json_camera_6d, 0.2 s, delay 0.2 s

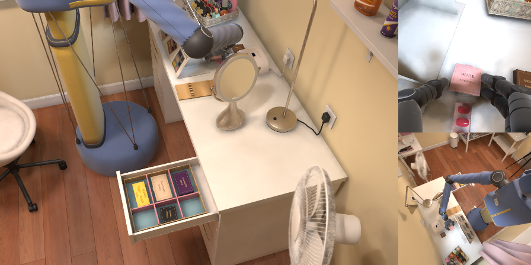R 93 -431 2152, -21 9 97, 89 -40 23, 65, tips 0 -44 176, 15 42 178, -15 46 178. Base. Camera 1558, 2 -63 -77
{"arm": {"position": [0.093, -0.431, 2.152], "rotation": [-0.408, -0.913, 0.002, 0.889, -0.397, 0.228], "gripper": 0.065, "thumb": [0.000, -0.044, 0.176], "index": [0.015, 0.042, 0.178], "middle": [-0.015, 0.046, 0.178]}, "base": [0.000, 0.000, 0.000]}

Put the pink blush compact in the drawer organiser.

{"arm": {"position": [0.091, -0.431, 2.152], "rotation": [-0.409, -0.913, 0.002, 0.889, -0.398, 0.226], "gripper": 0.052, "thumb": [0.000, -0.034, 0.175], "index": [0.015, 0.033, 0.177], "middle": [-0.015, 0.038, 0.178]}, "base": [0.000, 0.000, 0.000]}
